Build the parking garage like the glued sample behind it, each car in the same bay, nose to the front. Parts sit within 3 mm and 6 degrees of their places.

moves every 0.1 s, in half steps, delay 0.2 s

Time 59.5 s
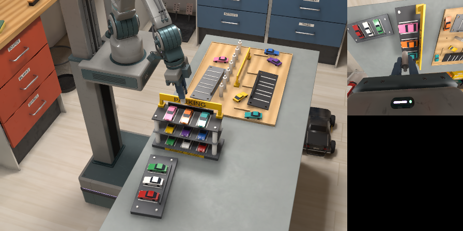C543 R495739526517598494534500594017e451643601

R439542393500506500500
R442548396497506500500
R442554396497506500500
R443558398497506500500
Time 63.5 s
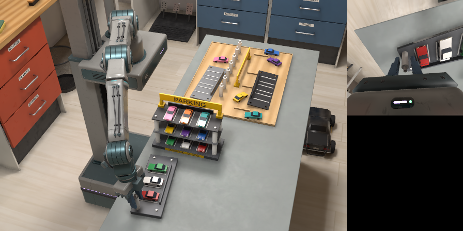C543 R456796458516598491546501589030e441710546

R503426506
R510406515
R523402542501500499500
R538414573500500497505
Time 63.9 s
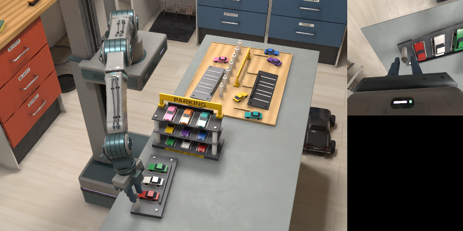C543 R456786458516598491546501589030e441705547

R551428594
R555438604
R558448607
R558452607501500499500
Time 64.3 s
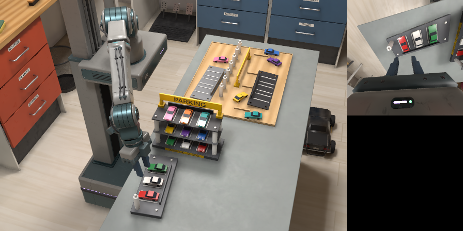C543 R465769474517598490546501589035e443680558

R560450608
R560450608501500499500
R560450608
R558452607501500499500
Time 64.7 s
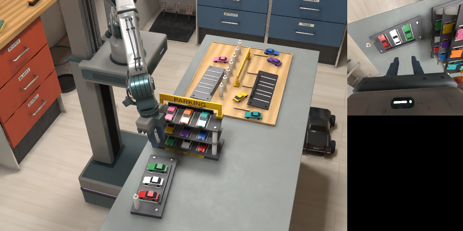C543 R477759496518598490546501589035e447660574

R560454608
R561458609500500497500
R561462609
R560468611
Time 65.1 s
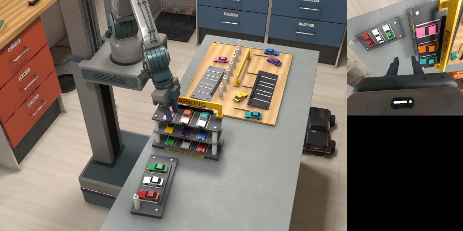C543 R489749518518598490546500589035e450648592

R561476612
R564484615501500499500
R564496615
R562506614499500499500
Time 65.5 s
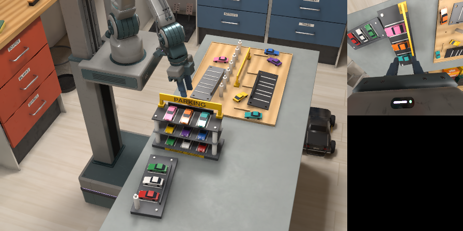C543 R502743541519598490546500589035e451640609

R562518611
R562528611
R561540609501500499500
R558550607
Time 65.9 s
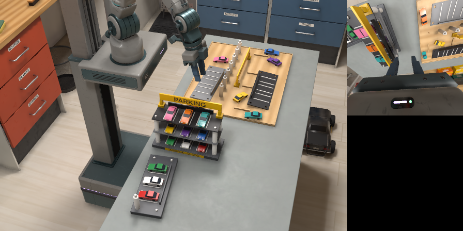C543 R515745565520597489547501588035e451637620

R555558604500500497500
R555564598
R552572593
R548580588
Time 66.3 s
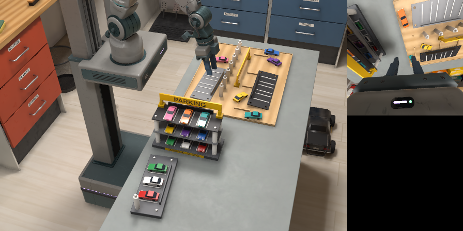C543 R528756587521597489547500588035e457638623

R542588577500500497500
R533588563
R520574539
R509552517
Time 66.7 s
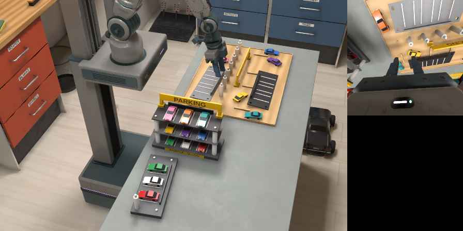C543 R537773604522597489547500588035e474643624

R503528503
R500512500
hold
hold
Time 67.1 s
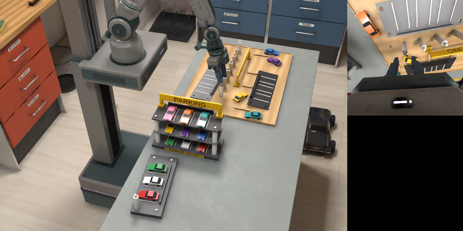C543 R540783608523597489547499588035e485649626

hold
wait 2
R499522501
R497546500499498501500
R500562500
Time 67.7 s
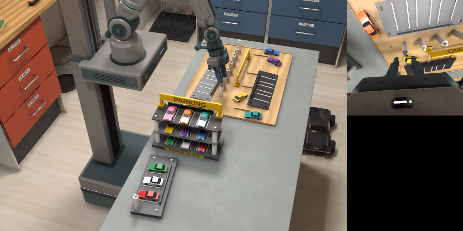C543 R540783608523597489547499588035e485649626

R500562500
R499548499
R500530500
R500516500
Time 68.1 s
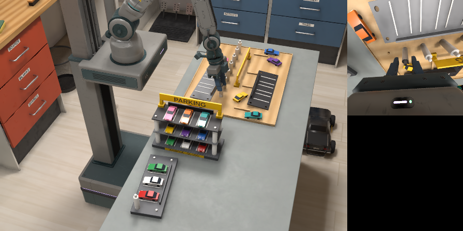C543 R539795608522597489546500589035e495656627

R500510500
hold
hold
R500498500500500500465
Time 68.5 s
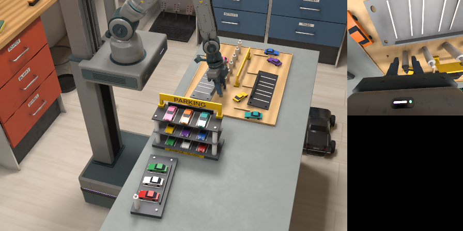C543 R539799608522597489546500589035e499659627

hold
R500500500
hold
hold
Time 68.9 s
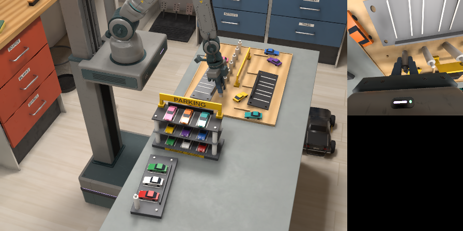C543 R539799608522597489546500589017e499659627

hold
R500480500
R499456499
R494420489
R490396476500502500500
R481384456500504500500
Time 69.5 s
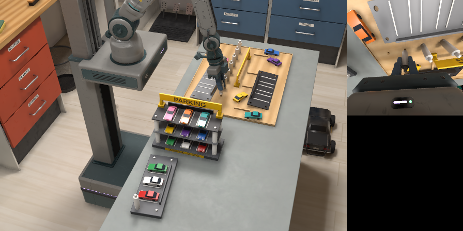C543 R539793608522597489546500589017e495656627

R474386441501506501500
R466396423501508501500
R463408409501510501500
R460422400500510500500
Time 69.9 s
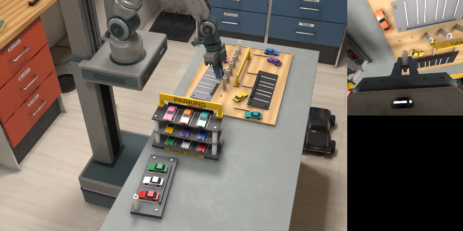C543 R535769598522597488549500587017e474643623

R458430395500510500500
R453436390500510500500
R452440389500512500500
R452446386500512500500
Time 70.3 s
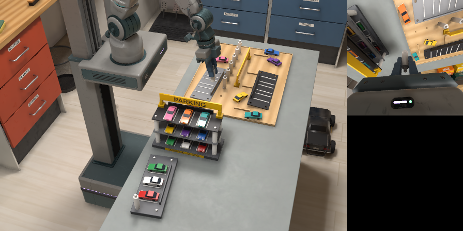C543 R526753577521597487555500584017e459638620

R452454383500512500500
R450462379500512500500
R449470378499512501500
R447480376499512501500
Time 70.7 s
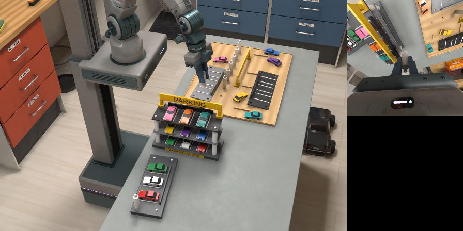C543 R516742553520597486562499579017e454638617

R446492375499512499500
R446504375499512499500
R447514376500512500500
R449526378499512501500e500542417
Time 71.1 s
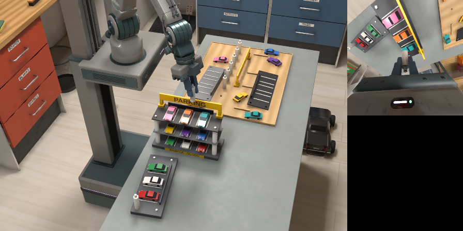C543 R504739527519597484568499573017e454641607

R450536379497512500500
R450544382499512499500
R450550385499512499500
R453558388499512501500
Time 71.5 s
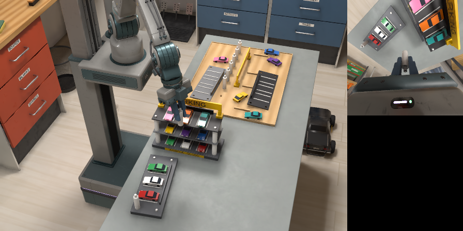C543 R493744502517597482574499567017e454650589

R455564389499512501500
R456568393499510499500
R455574395499510499500
R459580402497510500500
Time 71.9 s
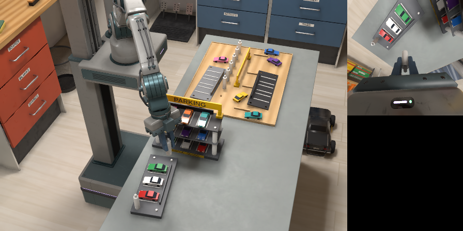C543 R483757479515597481579500561017e454665571

R465586410497510500500
R472588425497508500500
R478588445499506499500
R488572469
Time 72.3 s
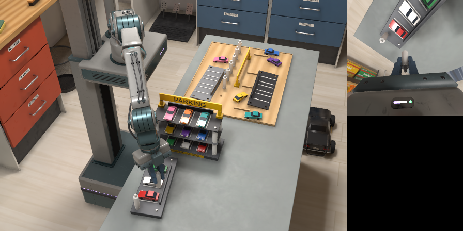C543 R474773459514597480583499555017e452687555

R497552489
R504528499
R504514501
R501506501
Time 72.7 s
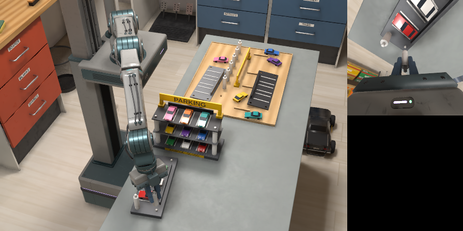C543 R472787453514597479584499554017e450703549

hold
hold
hold
hold
R501506501
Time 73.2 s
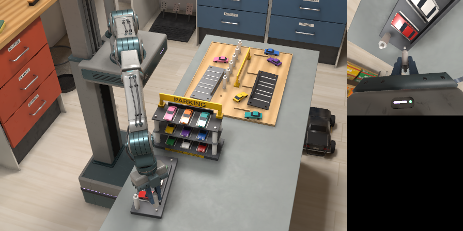C543 R472788454514597479584499554017e450704549

R501514501500500503500
R500524500
R500526500
R500522500
R500514500
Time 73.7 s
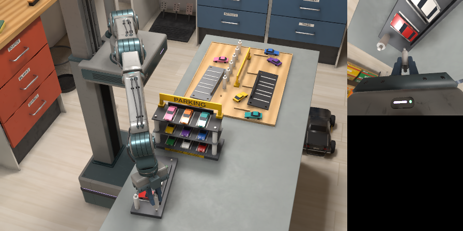C543 R472791454513597479584500554017e451706548

R500512500
R500510500
R500512500
R500508500
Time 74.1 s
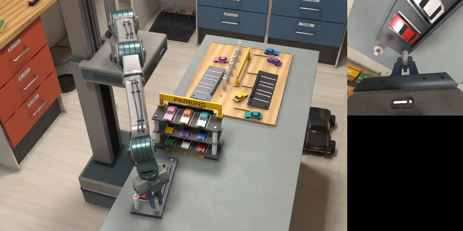C543 R472794454513597479584500554017e451708548

R500506500
hold
hold
R500500500
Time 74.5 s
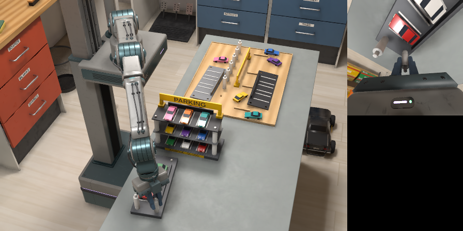C543 R472796454513597479584500554017e451709547

hold
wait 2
R500500500500500500514
R500500500500500500513
hold
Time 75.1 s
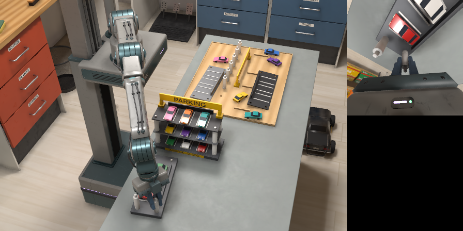C543 R472796454513597479584500554017e451709547

R500500500
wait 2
R500484500
R500464503
R500440506
R504426513501500501500
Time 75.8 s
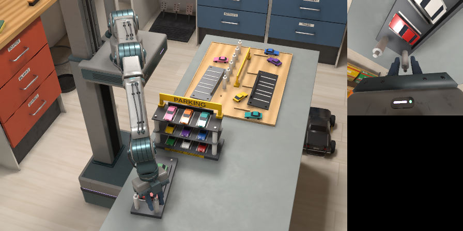C543 R472795453513597479584500554030e451709548

R513418532503498500500
R523418556503498500505
R532422582503496503500
R540428597504496504500
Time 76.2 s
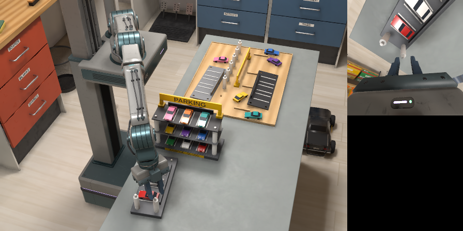C543 R473781456513597480584500554030e452697551

R544434604506496503500
R543438608506496503500
R544444610506494503500
R547448612506494503500
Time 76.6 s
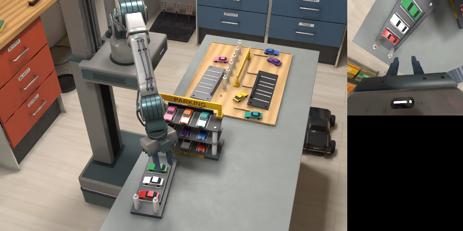C543 R481766475512598482583500556035e455674564

R548452614506496503500
R547454615506496503500
R548460617506494503500
R550464618506494503500
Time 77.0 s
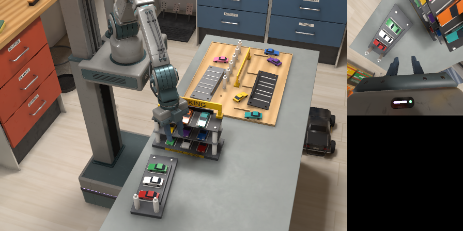C543 R491755498511598485581500559035e459657581

R551472620506494503500
R551478622504494504500
R551488622504496504500
R551494622506496503500
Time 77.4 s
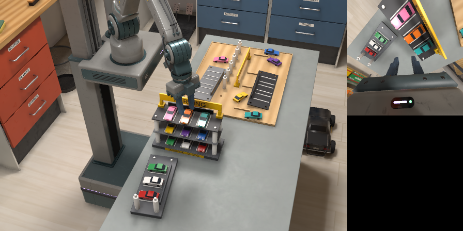C543 R501747522510599489578500562035e460647597

R550502621506494503500
R550508621506494503500
R551516620504494504500
R550522618504494504500
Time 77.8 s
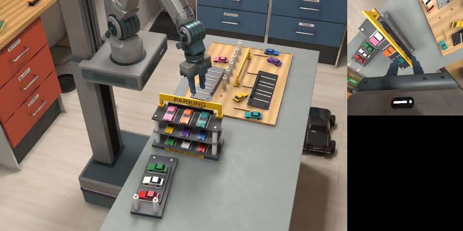C543 R512746548508599492576500565035e460641610

R548530617504494504500
R548536617506496503500
R548540617506496503500
R547544615503494503500
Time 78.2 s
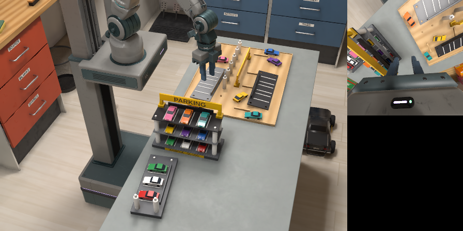C543 R522750572505600495573500568035e462640618

R547548612503494503500
R545554611503494503500
R544558604504496501500
R541562598504496501500
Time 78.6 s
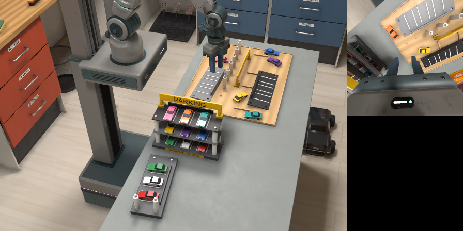C543 R532760596503600497571500571035e470642622

R535568584503496503500
R528572569503496503500
R518564542
R507548518
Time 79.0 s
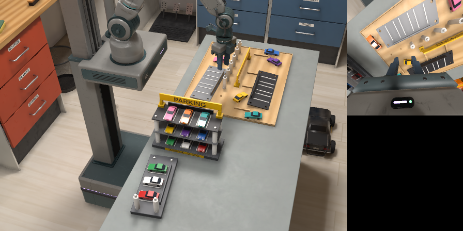C543 R541773617501600500568500573035e483648626

R501526504
R500512500
R500504500
hold
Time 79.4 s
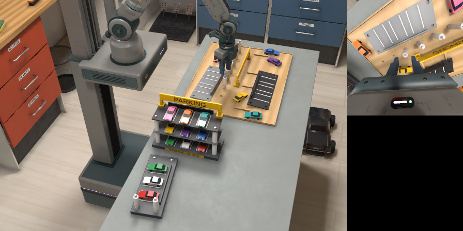C543 R543783623500600501568499573035e492653627

hold
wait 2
R500520500
R500542500499498499500
R500560500
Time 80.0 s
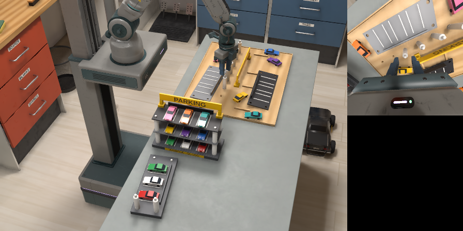C543 R543784623500600501568499573035e492654627

R500560500
R500548500
R501530499
R500516500
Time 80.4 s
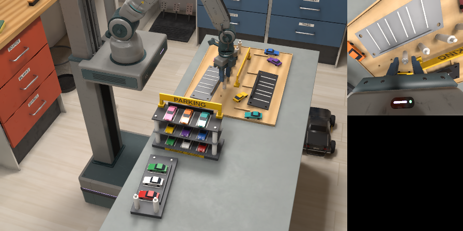C543 R543794623501600500567499574035e499659626

R500508500
hold
hold
R499500499500500500465
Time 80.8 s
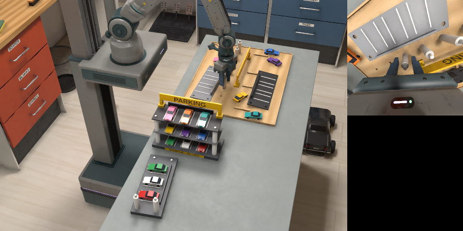C543 R544799623501600500567499574035e502662626

hold
hold
hold
hold
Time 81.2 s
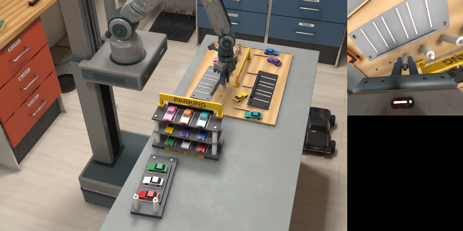C543 R543799622501600500567499574017e502662626

hold
R500482500
R496462493500498500500e472474489
R480442469500488500500
R460436441500476500500
R445434419500466500500
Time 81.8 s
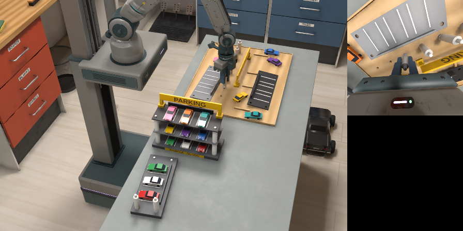C543 R543795622501600500567499574017e499660625

R434436408501462501500
R432438403501460501500
R432436403501460501500
R435432406500460500500
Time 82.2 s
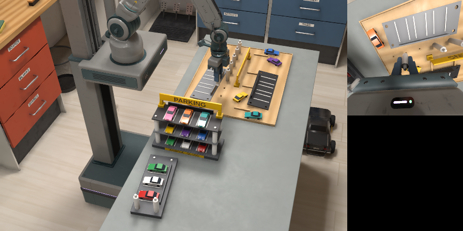C543 R533782607501600500549499587017e484650616

R436426408500462500500
R437424410500462500500
R438422412500462503500
R439420410500464503500
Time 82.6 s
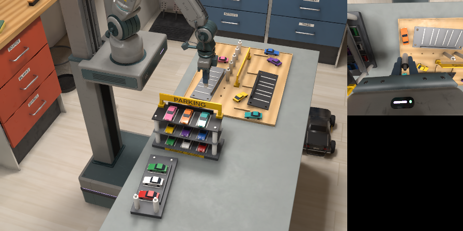C543 R519768587502600501523499597017e465643610

R439420410500464500500
R438422409500462500500
R436426408500460500500
R435436403501460501500
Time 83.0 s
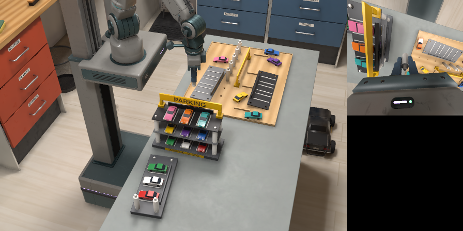C543 R506751569501600501497499600017e452639613

R431450399499458501500
R428476394499456501500
R428502394500456500500
R431538399500458500500
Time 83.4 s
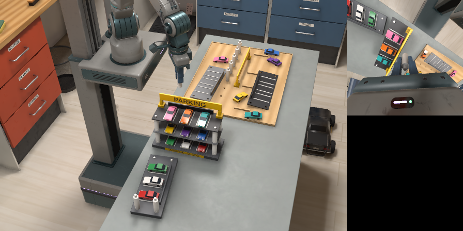C543 R492738549500600501468499595017e446638611

R436566408500462500500
R445590422499468501500e482544413
R455606434499472501500e485550413
R465618450497478500500
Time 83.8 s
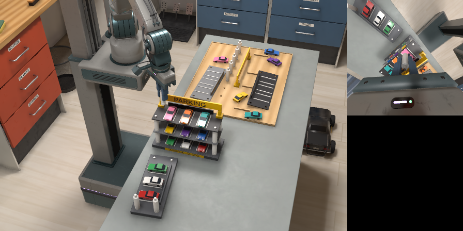C543 R477743528500600502442499581017e443644597

R474624461499482499500
R484626473499488499500
R490618482499492499500
R497590494
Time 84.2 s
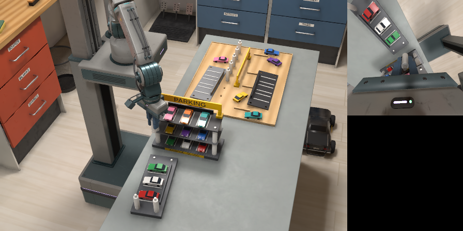C543 R469767517499600501429499570017e440655580

R500560500499498501500
R501532501
R501514501
R500504500
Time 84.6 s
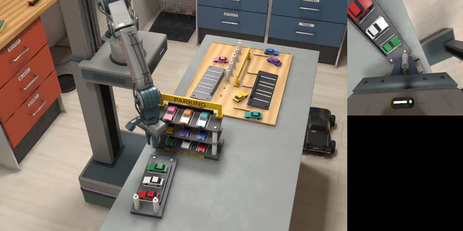C543 R467786514500600501426499568017e441664569

hold
hold
hold
hold
